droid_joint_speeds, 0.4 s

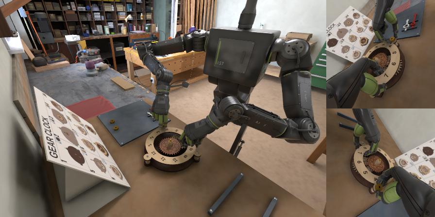R joints 73 50 -92 117 49 -53 44, 453 -120 909, -1 0 -100, 83 56 -1, 17, tips 15 31 124, 24 63 125, 6 63 125, -10 43 56, -22 42 51. L joints 37 27 -45 107 46 -73 1, 466 47 895, 2 -1 -100, -63 78 -2, 26, tips 15 -27 125, 23 -67 125, 6 -68 125, -10 -43 56, -22 -42 51. Torso joints 460. Base. Camera 886 252 1362, -63 -55 -54, -67 75 2

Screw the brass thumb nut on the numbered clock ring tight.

[-0.27, -0.55, 0.25, 0.05, -0.64, -1.60, 1.88, 0.98, 0.000, 0.000, 0.000, 0.000, 0.000, 0.000, 0.000, 0.000, 0.000, 0.000, 0.000, 0.000, 0.000, 0.000, 0.000, 0.00, 0.00, 0.00, 0.00, 0.00, 0.00, 0.00, 0.89, 0.000, 0.000, 0.000, 0.000, 0.000, 0.000, 0.000, 0.000, 0.000, 0.000, 0.000, 0.000, 0.000, 0.000, 0.000, 0.000, 0.000, 0.000, 0.000]
